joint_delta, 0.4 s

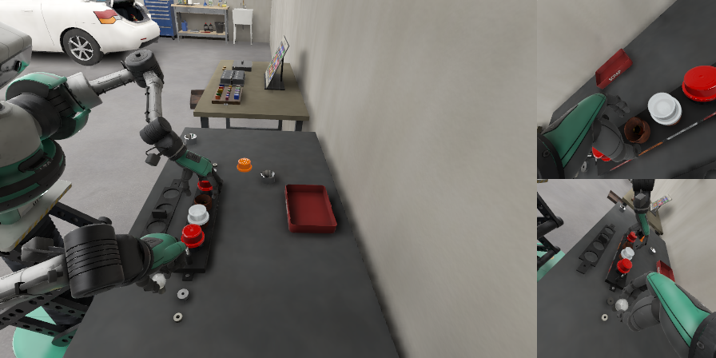R joints 99 68 -76 86 121 -84 -61, 515 -302 141, 1 0 -100, 16 99 0, 16, tips 15 32 124, 24 65 126, 6 61 125, -10 43 56, -22 42 51. L joints 121 32 -111 111 65 -69 86, 528 38 75, 0 1 -100, -100 0 0, 63, tips 15 -8 124, 24 -86 125, 6 -85 125, -10 -40 66, -21 -39 60. Torso joints 199. Base. Camera 690 -605 596, 5 81 -58, 100 -2 5

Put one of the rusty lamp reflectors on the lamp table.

R501500500501500500501485t502520493i498484495m500494498r500500500l500500500 L478491473501461520531478t500488500i500512500m500512500r500500500l500500500 B500500500
